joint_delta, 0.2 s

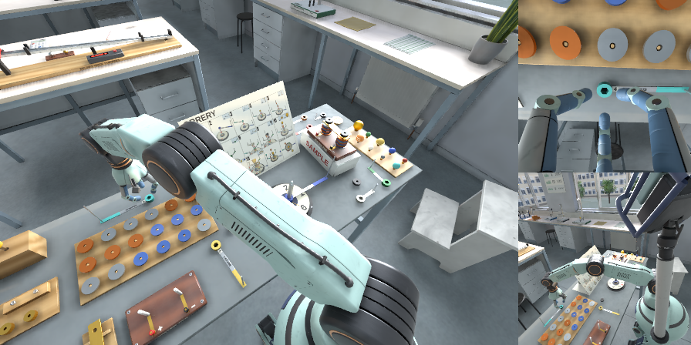R joints -23 59 49 -3 66 -36, 613 268 907, 1 -1 -100, 49 87 0, 42, tips 0 -30 146, 25 14 146, -25 15 146. Torso joints 294. Base. Camera 34 168 1541, 52 -35 -78, -55 -84 0

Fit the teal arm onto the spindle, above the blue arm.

R500512500499488505499t500500500i500499500m500500500 B500500500
